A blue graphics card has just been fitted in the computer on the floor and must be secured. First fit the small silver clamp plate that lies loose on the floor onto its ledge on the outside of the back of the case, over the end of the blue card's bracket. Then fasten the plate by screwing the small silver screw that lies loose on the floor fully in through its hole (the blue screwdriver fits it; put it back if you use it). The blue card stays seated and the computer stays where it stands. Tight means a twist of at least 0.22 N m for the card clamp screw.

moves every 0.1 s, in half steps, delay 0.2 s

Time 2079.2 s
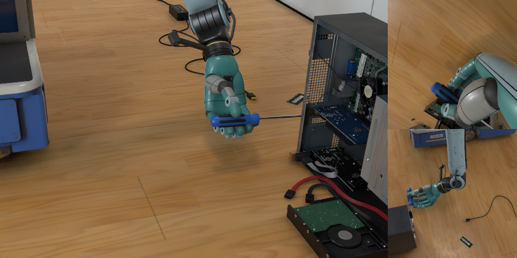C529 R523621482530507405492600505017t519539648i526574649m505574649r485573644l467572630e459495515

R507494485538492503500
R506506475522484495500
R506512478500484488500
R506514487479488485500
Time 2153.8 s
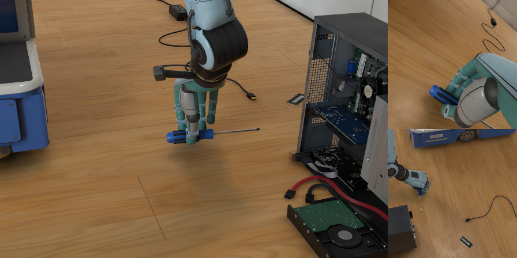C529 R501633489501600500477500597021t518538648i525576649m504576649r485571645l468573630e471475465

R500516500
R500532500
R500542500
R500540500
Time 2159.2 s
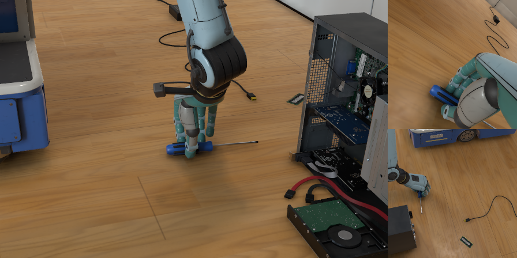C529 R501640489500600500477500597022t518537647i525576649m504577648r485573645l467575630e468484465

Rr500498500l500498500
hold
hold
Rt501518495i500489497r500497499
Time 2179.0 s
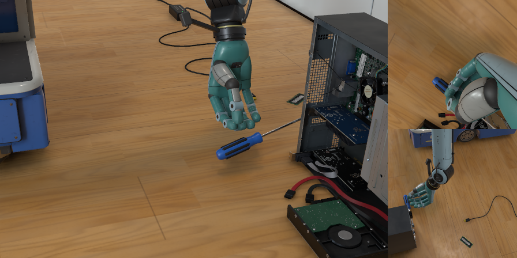C529 R524621481527545415482589541000t517555642i524566646m505566645r486570644l467572630e467474505

Rt500486506i501504503m500504504
Rm500503502
R500500500
Rm500499500r500499500l500499500
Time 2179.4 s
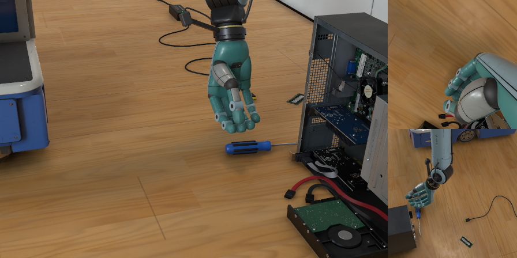C529 R524621481527545415481589542011t518542648i525571649m505571649r485571645l467573630e467474505

R502500504509502501500t500497500i500503500m500503500r500503500l500503500
R505500508525504506500t500494500i500506500m500506500r500506500l500506500
R507498511537506509500t500491500i500509500m500510500r500509500l500510500
R509498512546506509500t500489500i500511500m500511500r500510500l500510500
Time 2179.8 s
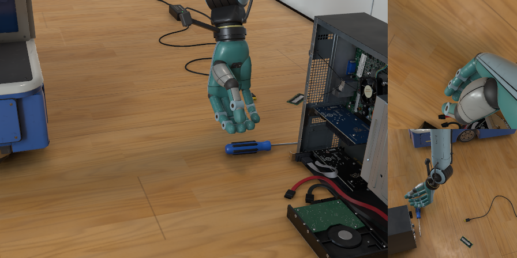C529 R524622481526549416481587545017t517539648i525573650m505573649r485574645l467576630e468473504

R512496515550508510500r500508500l500508500
R510498514552508511500
R513498513552510511500
R514500511552510511500
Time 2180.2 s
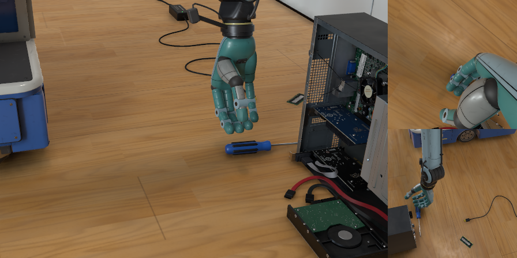C529 R525622484520569430478573565038t517528648i525584650m505584649r485584645l467587630e474465497

R514500511553510509500
R514500511553508509500
R514504511553508509500
R517508510553508509500
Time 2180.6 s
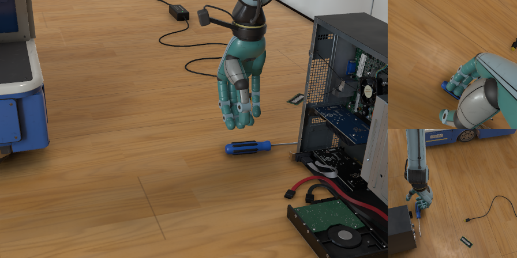C529 R526623487512586450478552583038t517528648i525584650m505584649r485585645l467587630e477464487

R515518509553508509500
R516530508553508509500
R517538506553508509500
R517544503551508508500
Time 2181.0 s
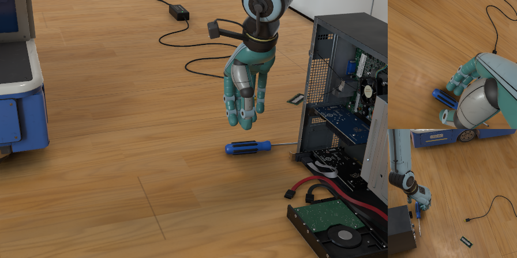C529 R528625489506595470479530593038t517528648i525584650m505584649r485585645l467587630e476469479

R515538502545508507500
hold
R504514500
hold
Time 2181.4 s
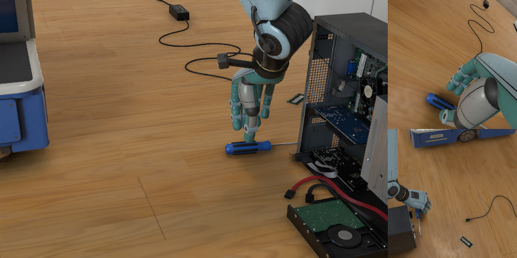C529 R530631491500600495483505598038t517528648i525584650m505584649r485585645l467587630e471487470

hold
hold
hold
R495518497500504500500t501503500i499497500m500497500r500497500l500497500
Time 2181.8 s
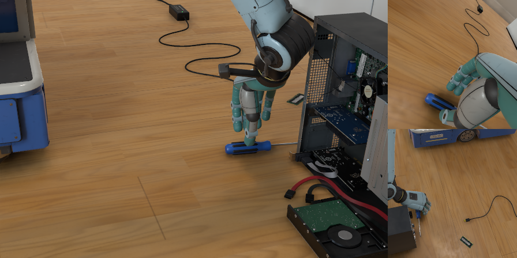C529 R530633491500600500483500599038t517528648i525584650m505584649r485585645l467587630e468494468

R490534494500508500500t501505499i499497499m500499499
R490546494t501510498i500495499m500498499
R493542496t500501500i500499500m500499500
R498530499t500497501
R498518499e463552503
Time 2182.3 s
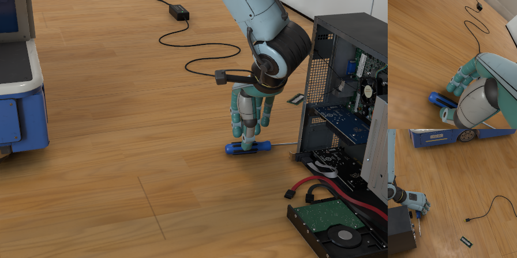C529 R529636491500600500486500599030t518533647i525580649m505582648r485582645l467584630e465498468

Rt500498500
R498504499
hold
hold
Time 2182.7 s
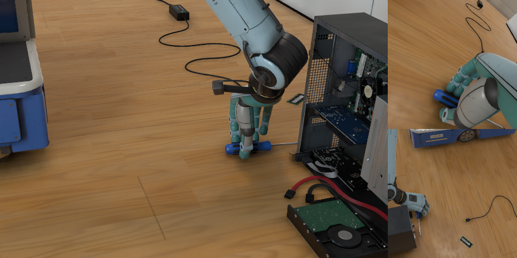C529 R529640491500600500487500599033t518531648i525581649m505581649r485582645l467584630e459507468

hold
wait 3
Rt500503500i500496500m500497500r500496500l501496500
Rt500502500i500498500m499500500
Rt500509498i500495498m500498499l500497500
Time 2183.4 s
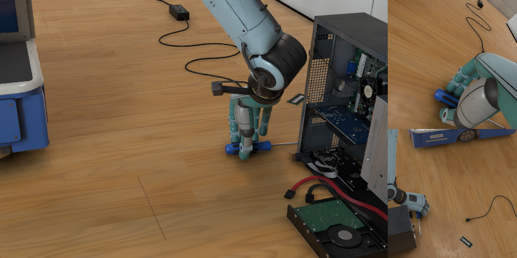C529 R529640490500600500487500599032t518531648i525581649m505581649r485581645l467584630e459508468

Rt500501500i500499500m500498500
Rt500504499i500497500m500499500r500497500l500497500
Rt501510498i500493499m500497500r500496500l500496500
Rt502518495i500490497m500496499l500496500
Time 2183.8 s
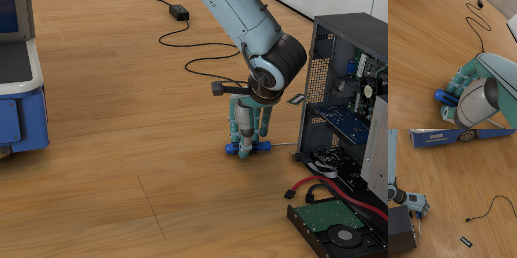C529 R529640490500600500487500599026t518535647i525578649m505579649r485578645l467580630e459508468

Rt501515496i500492498r501496499
Rt500512497l500497500
Rt500509498i500493498
Rt500506499i500495499m500498500r500498499
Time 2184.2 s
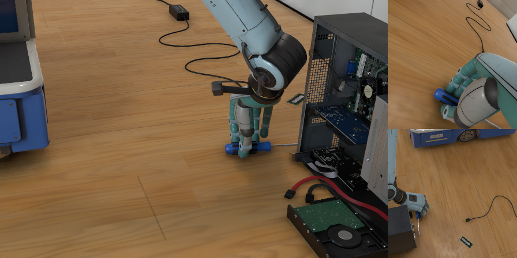C529 R529640490500600500487500599022t519537647i525576649m505578649r485575645l467576630e459508468

Rt500504499i500496499m500499500
Rt499503499i499497499m500501500r500499500
Rt499502500i499498500
Rt499501500
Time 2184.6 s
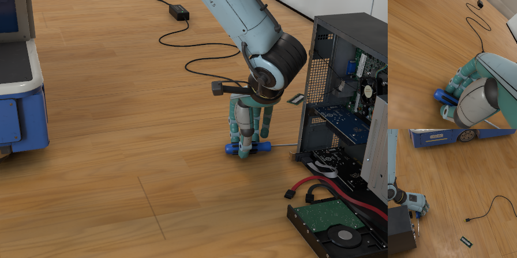C529 R529640491500600500487500599023t519535648i525576649m505577649r485575645l467574630e459508468

Ri500499500
Rt499500499
Rt500505499i500497499m500499500
Rt500510498i500495499m500498500
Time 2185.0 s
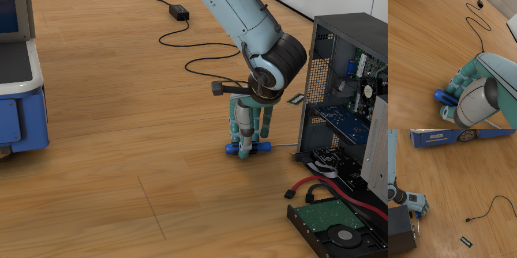C529 R529640490500600500487500599025t518534648i525576649m505578649r485575645l467574630e459508468

Rt501515496i500492498m500497499r500498499
Rm500497499
Ri500491498m500496499l500499500
hold
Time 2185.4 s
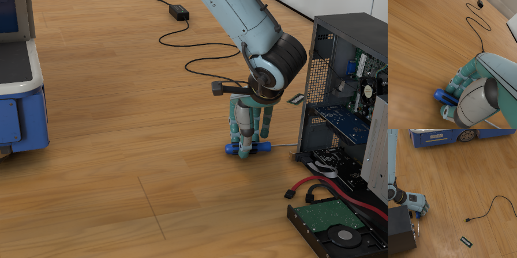C529 R529640490500600500487500599022t518536647i525576649m505577649r485575645l467574630e459508468

hold
Rt500512497i499491497
Rt500514496
Rt501516496i499490497m500496499
Rt501517495
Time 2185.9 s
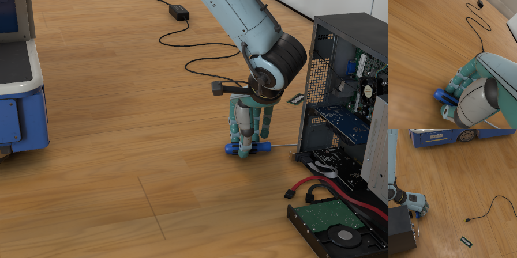C529 R529640490500600500487500599022t518536648i525575649m505576649r485575645l467573630e459508468

Ri500490497
Rt501517495i500489497
Rt501518495
Rm501496498
Ri499488496
Rt501519494
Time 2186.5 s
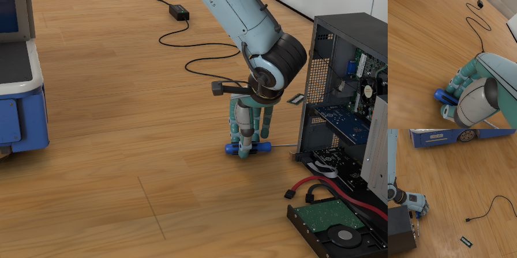C529 R529640490500600500487500599021t518537648i525575649m505576649r485575645l467573630e459508468

Re506496499
R499496502t501520493m500496499
R497488505e526462500
R488476516e547424503
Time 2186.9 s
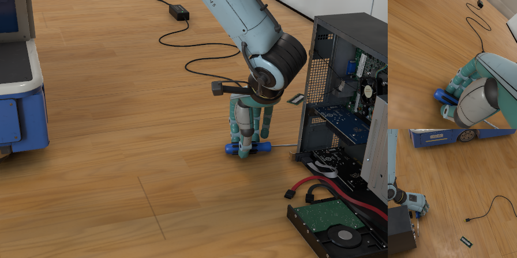C529 R529640490500600500487500599021t518537648i524575649m505576648r485574645l467573630e460507468

R483464524e556398509
R481468523e547412508
R486478515
R491490506
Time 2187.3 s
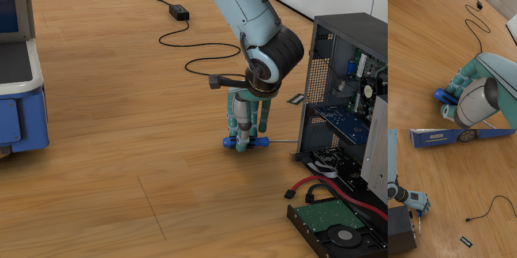C529 R527637493501600500487501599021t519537647i524575649m505577649r485574645l467573630e467495469

hold
hold
hold
hold
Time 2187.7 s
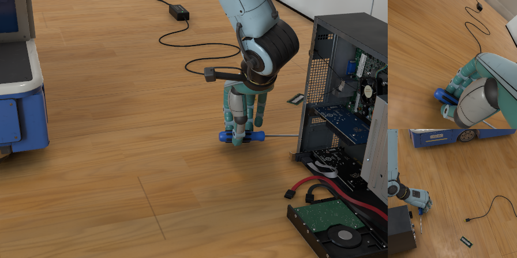C529 R526635494500600500487500599021t519537647i524575649m505577649r485574645l467573630e468492469

hold
R485492533502510501500
R469486565500520500500
R456482595500528500500
R449482605500532500500
R450484603500536500500
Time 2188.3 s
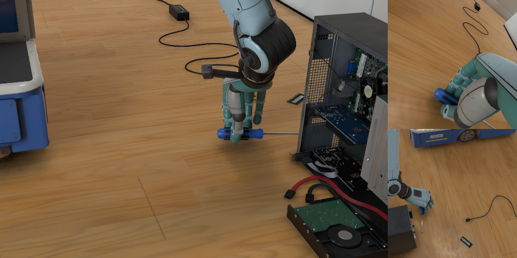C529 R523634500500600500492500600021t519537647i524575649m505577649r485574645l467573630e470485473

R454488601500540500500
R459494592500542500500
R465498587500544500500t500519494i500487496m500495498
R467500583502544501500e475480564
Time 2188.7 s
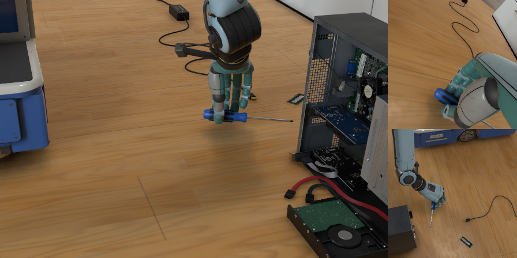C529 R516632516500600500512500599021t519537647i524575649m505577649r485574645l467573630e469476484

R471500581500544500500e469484565
R471500581501544498500e464488567
R471500581501544498500
R471502581501544498500
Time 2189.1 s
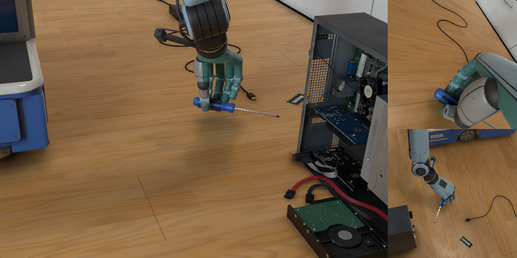C529 R511632528499600500535501594021t518537647i525575649m505576649r485574645l467573630e465473494

R471502581500542500500
R474502580500542500500e424508566
R475502583500542500500e405520559
R471510588501542498500e389536554
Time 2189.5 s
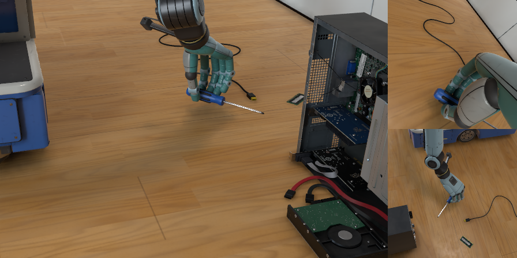C529 R507632541499600500556500583021t518537647i525575649m505576649r485574645l467573630e456473504

R469520592499540497500e391548555
R469532589499534497500e409556552
R472538579501526498500
R480534556501516498500
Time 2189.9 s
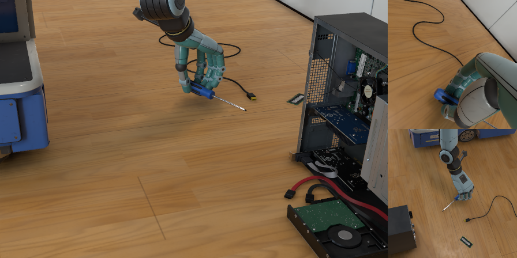C529 R503634554499600500573501569021t518537647i525575649m505576649r485574645l467573630e441479513

R490526531e480534518
R497516512e498516511
R500510504e511506509
hold
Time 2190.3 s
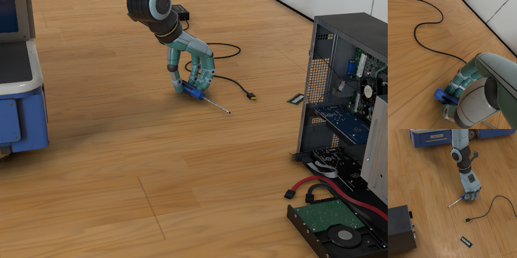C529 R500639562499600500579501562021t518537647i525575649m505576649r485574645l467573630e436485517

hold
R498502499
hold
hold
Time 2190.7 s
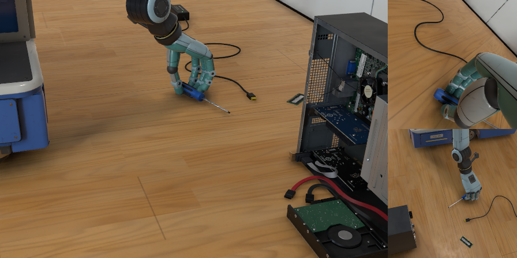C529 R500640563500600500579500562021t518537647i525575649m505576648r485574645l467573630e437485518

R500502500t500510497i500493498m500498499r500499500
Rt500499500i500499500m500499500r500499500
Ri500501500m500501500r500501500l500501500
hold
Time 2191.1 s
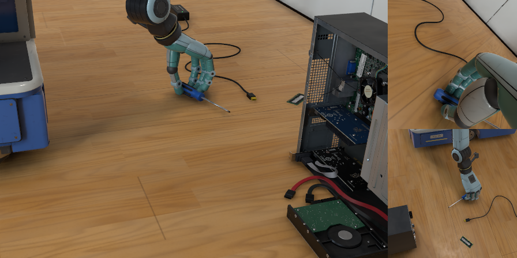C529 R500640563500600500579500562022t518536648i525575649m505577648r485574645l467573630e437485518

Rt500501500i500501500m500502500r500502500l500502500
Rt500499500i500501500r500502500l500502500
Rt500495500i500505500m500505500r500506500l500506500
Rt500491500i500509499m500507500r500509500l500510500
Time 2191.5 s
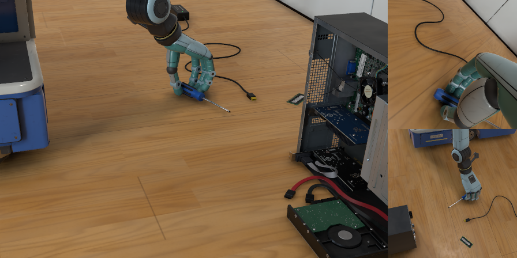C529 R500641563500600500579500562025t518535648i525577649m505578649r485576645l467574630e437485518

Rt500493500i500507500l500511500
Rt500497500i500503500m500502500
hold
hold
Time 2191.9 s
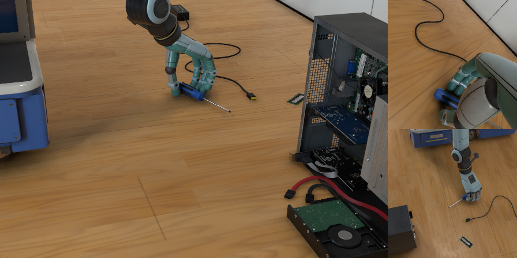C529 R500641563500600500579500562041t518527648i525585649m505585649r485585645l467586630e437485517

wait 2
R498460499
R498420496
R493386489500496500500e496386491
R487374480500492500500e485378479
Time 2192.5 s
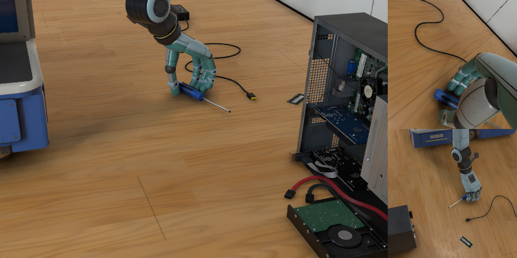C529 R500636563500600500579500562040t518527648i525585649m505585649r485585645l467587630e437481518

R476374471499490502500e478376470
R473374464499488502500t500498500i500502500m500502500r501502500l500502500
R469376462499486502500t500494500i500505500m500505500r501505500l500506500
R472382462499486502500t500493500i500506500m500507500r500506500l500507500
